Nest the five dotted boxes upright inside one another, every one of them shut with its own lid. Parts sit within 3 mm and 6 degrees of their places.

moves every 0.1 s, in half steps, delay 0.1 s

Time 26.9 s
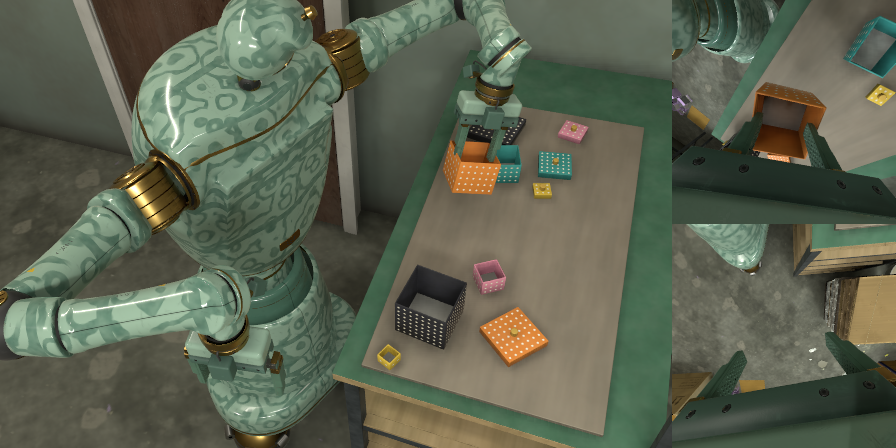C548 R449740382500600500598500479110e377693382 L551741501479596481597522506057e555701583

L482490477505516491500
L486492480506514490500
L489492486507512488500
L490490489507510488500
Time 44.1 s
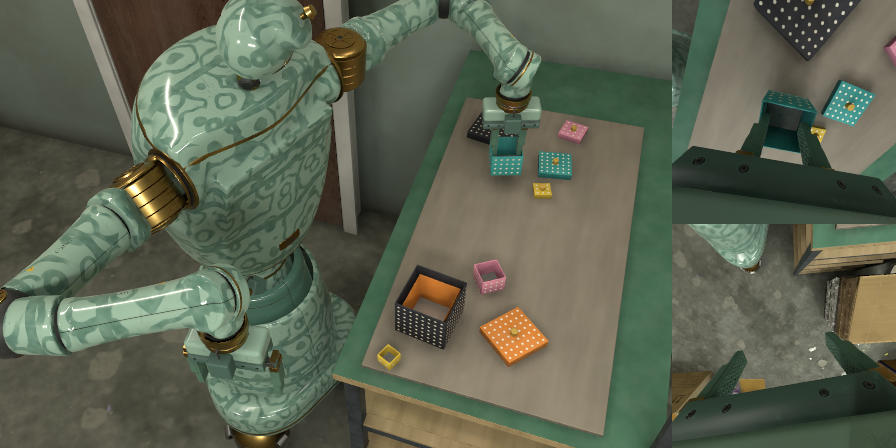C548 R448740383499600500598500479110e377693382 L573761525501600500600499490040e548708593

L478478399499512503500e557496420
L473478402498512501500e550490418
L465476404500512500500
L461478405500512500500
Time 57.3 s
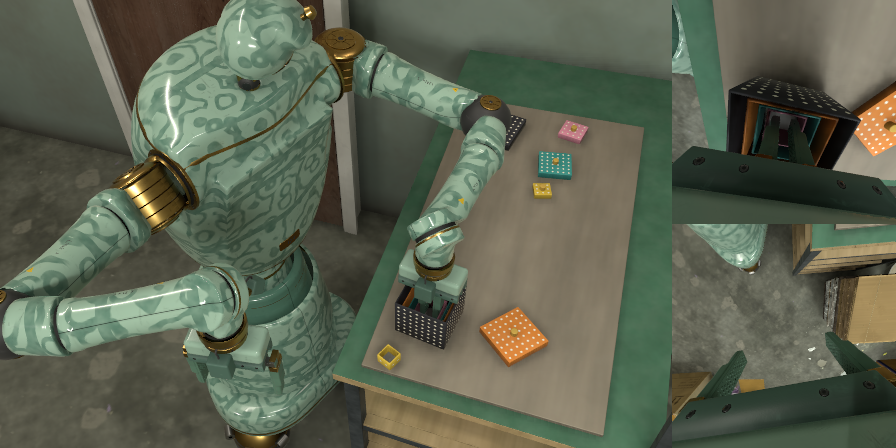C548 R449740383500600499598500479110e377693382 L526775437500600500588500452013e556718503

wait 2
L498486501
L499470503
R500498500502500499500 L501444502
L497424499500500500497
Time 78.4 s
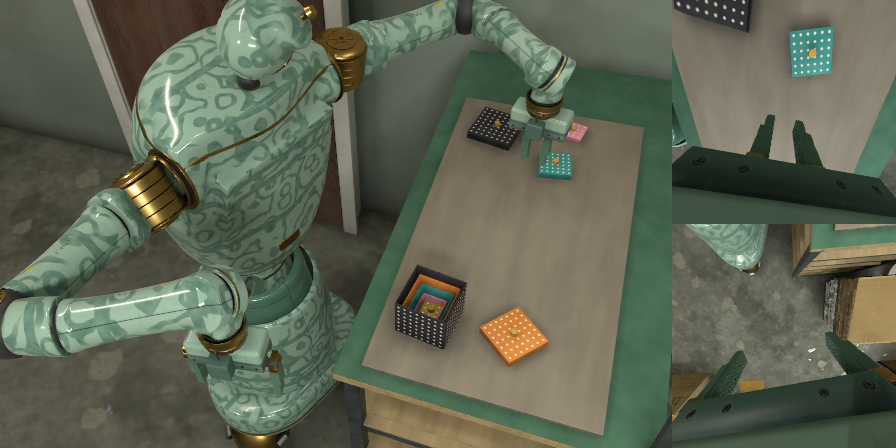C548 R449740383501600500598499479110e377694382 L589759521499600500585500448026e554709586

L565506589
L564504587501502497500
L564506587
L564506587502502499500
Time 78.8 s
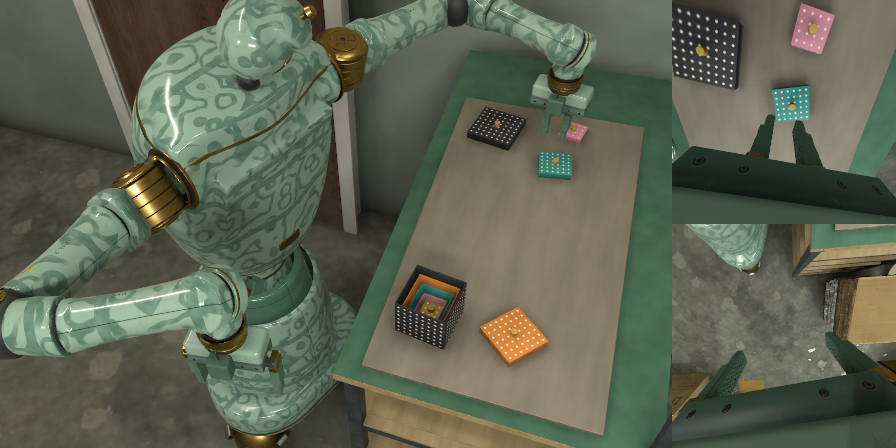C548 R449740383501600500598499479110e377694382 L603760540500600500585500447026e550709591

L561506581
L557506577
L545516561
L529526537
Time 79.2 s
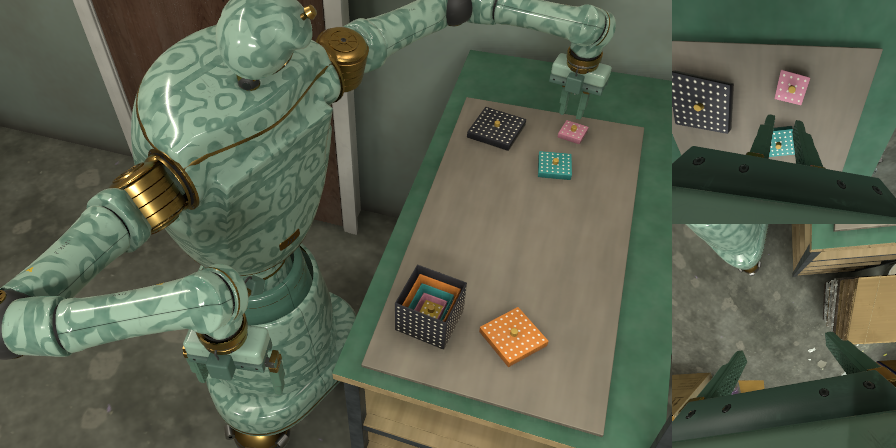C548 R449740383501600500598499479110e377694382 L616762558499600500585500447026e551710590

L516526519
L505520506
L500512500
L499502498500502500500
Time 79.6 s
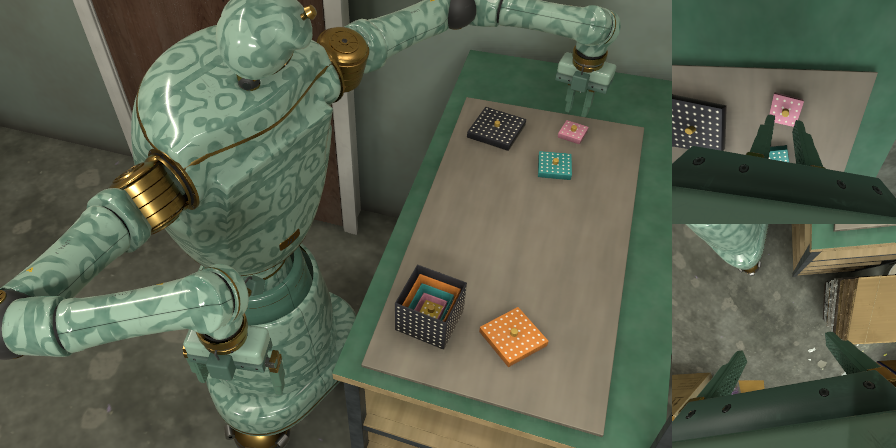C548 R449740383501600500598500479110e377694382 L619767562500600500584500447026e552711589

hold
hold
hold
hold
L499508498
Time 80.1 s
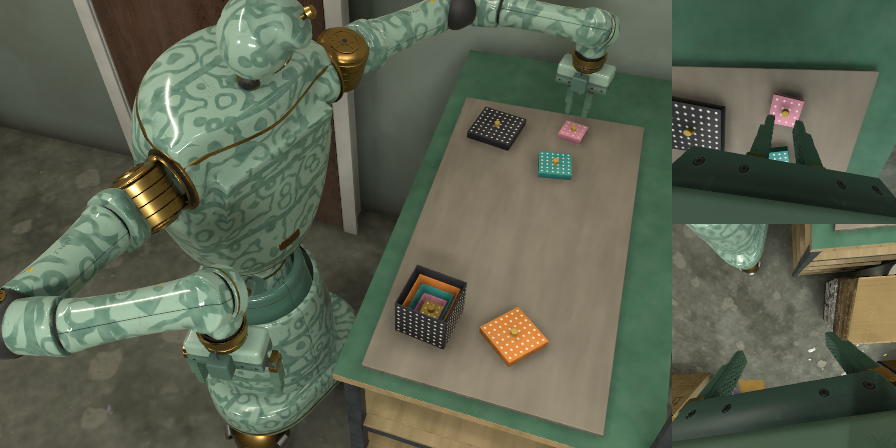C548 R449740383501600500598500479110e377693382 L619767562500600500584500446026e552711589

L501518497
L501528497500502500500
L500536496
L501534497
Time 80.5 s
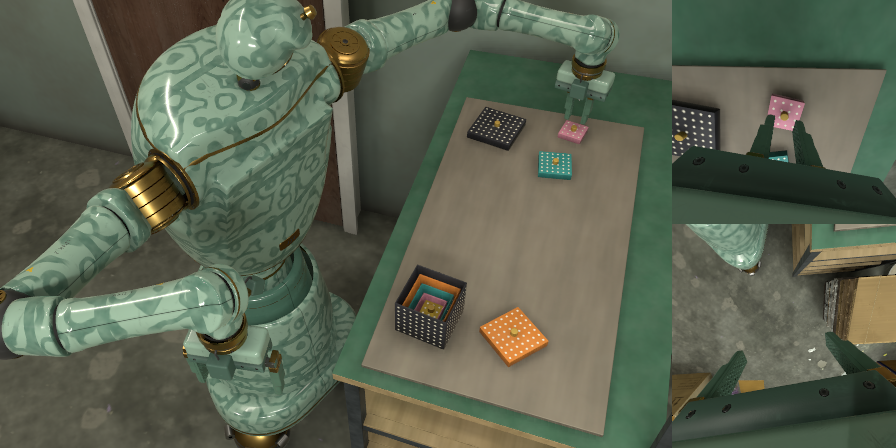C548 R449740383501600500598500479110e377693382 L619773561500600500584500445026e552712588

L500528500
L498518501
L498512501
hold
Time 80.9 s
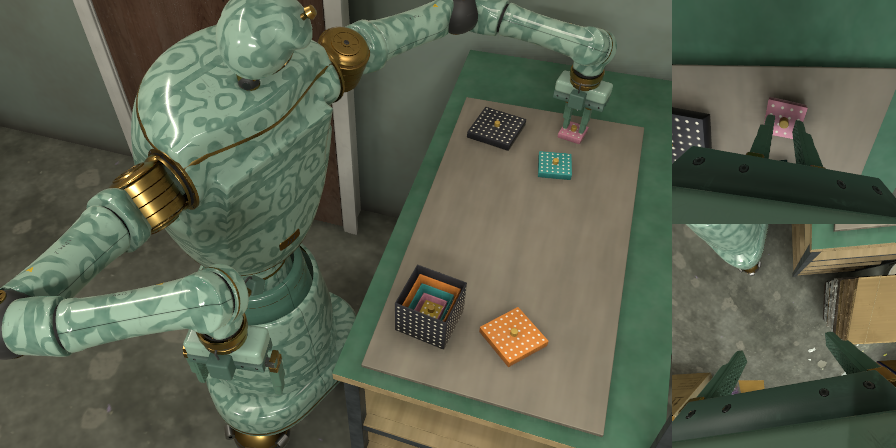C548 R449740383501600500598500479110e377693382 L619778561500600500584500445026e552713587

hold
L500498500500500500481
hold
hold
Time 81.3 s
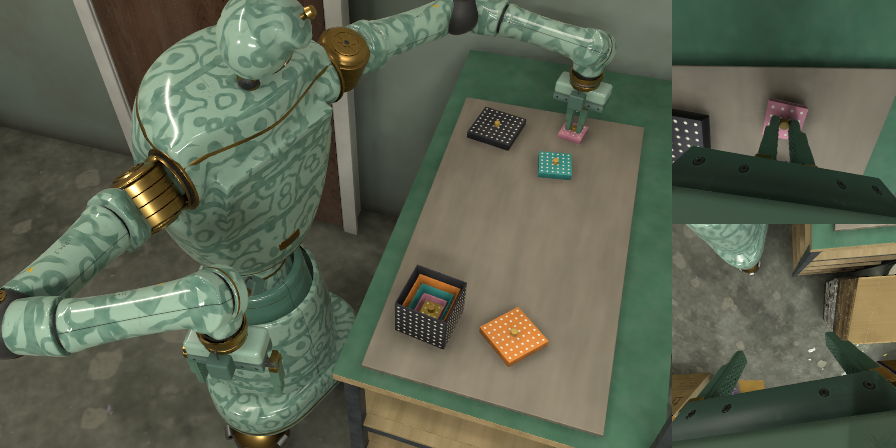C548 R449740383501600500598500479110e377693382 L619778561500600500584500445011e553713587

hold
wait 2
L498486501
L496470497
L485454483
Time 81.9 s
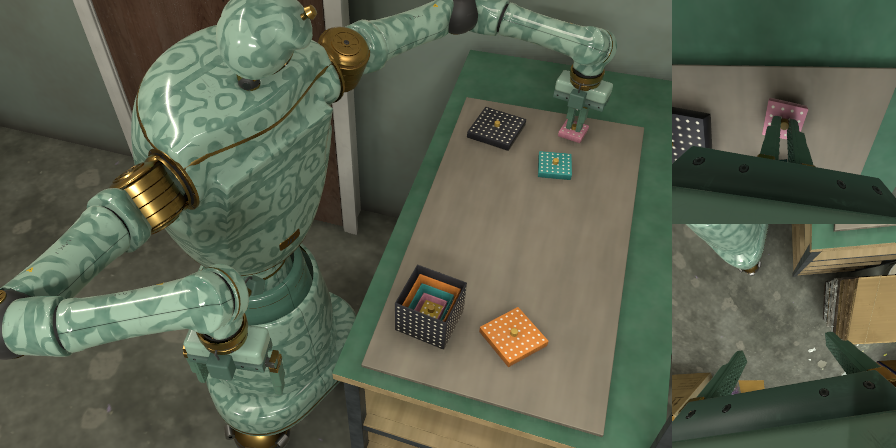C548 R449740383500600500598500479110e377693382 L619775560500600500584500445011e552712588

L468446462
L453456438
L440474422500498500500
L434482414
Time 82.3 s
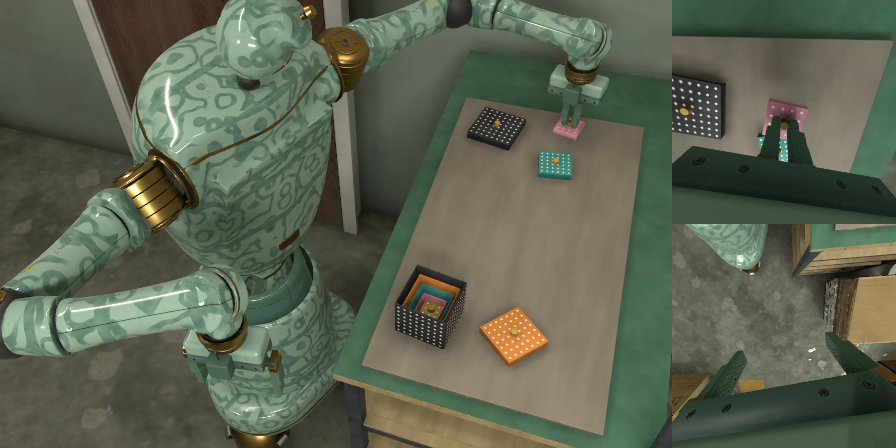C548 R449740383500600500598500479110e377693382 L610766548501600501584500446011e551710590

L433484410498498501500
L433484410
L431486411e516496479
L431486411499498503500
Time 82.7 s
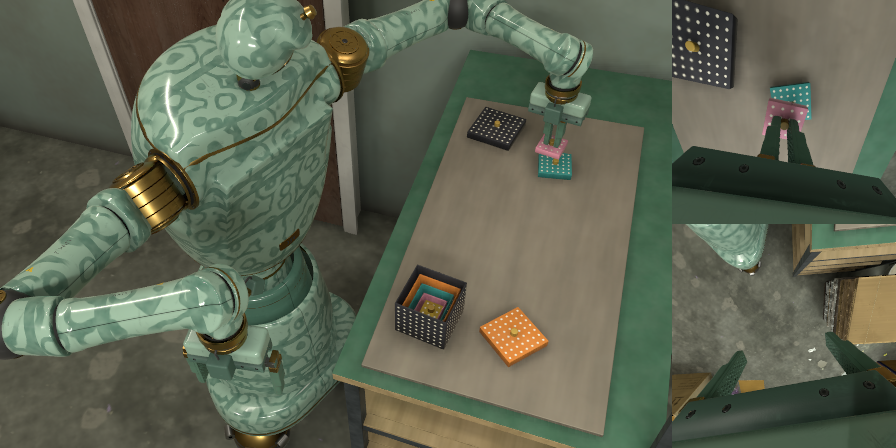C548 R449740383500600500598500479110e377693382 L595763529501600500584499446011e552710588

L433484410
L433486410
L433484412498498501500
L432484413
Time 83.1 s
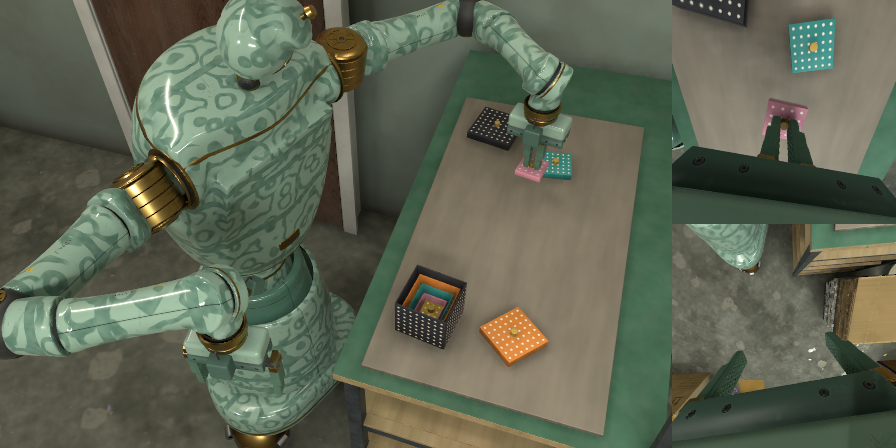C548 R449740383500600500598500479110e377693382 L581760509500600500585500448011e558711578

L433484412
L433484410499498503500
L433484412
L432484415
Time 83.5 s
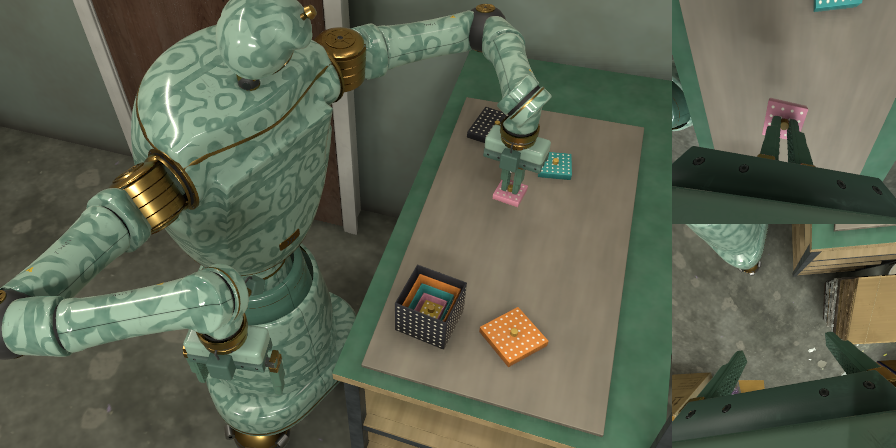C548 R449740383500600500598500479110e377693382 L566756490500600500586500449011e564710562

L432484413498498501500
L433484412
L434482414
L432482415
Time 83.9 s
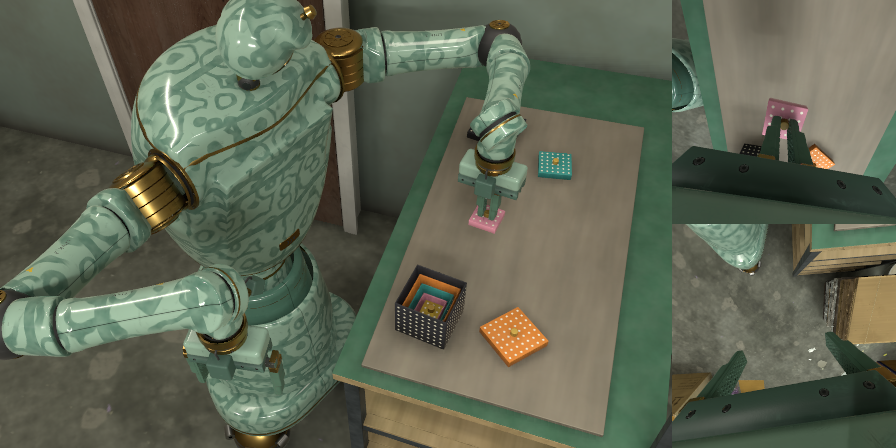C548 R449740383500600500598500479110e377693382 L552753471500600500586500450011e567706541

L432484413498498501500
L432484413
L434484414498498501500
L436484418
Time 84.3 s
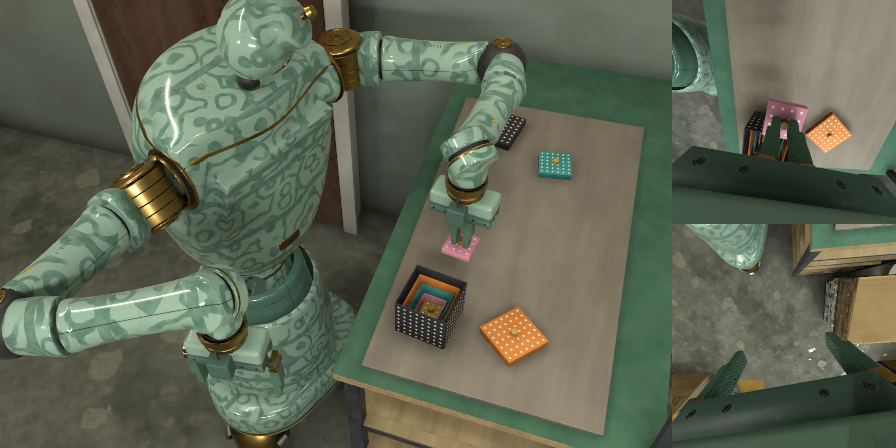C548 R449740383500600500598500479110e377693382 L537749452500600501587500451011e563701519

L439486425
L454500440498498501500
L466514457
L482520477
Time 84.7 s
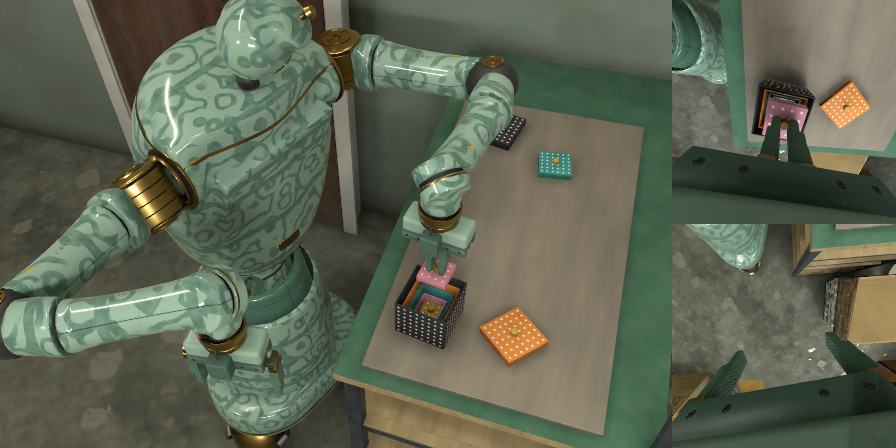C548 R449740382500600500598500479110e377693382 L527749438500600500588500452011e556700504

L495518494
L500510500
hold
hold
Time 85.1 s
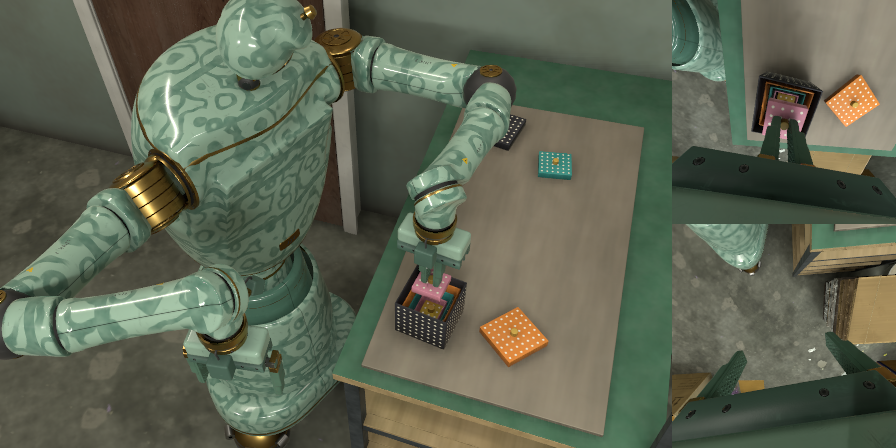C548 R449740383501600500598500479110e377693382 L526752437500600500588500452011e556702503

hold
L501500502
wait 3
L500506500
L500516500
L499530503
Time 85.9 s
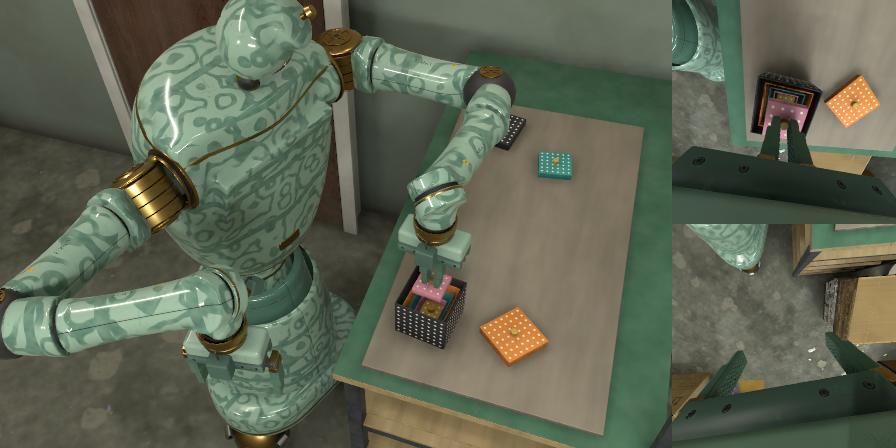C548 R449740383501600500598500479110e377693382 L526753437500600500588500452011e556702503

L501540502
L500546500e500540500
L500544500e500540500
L498536501
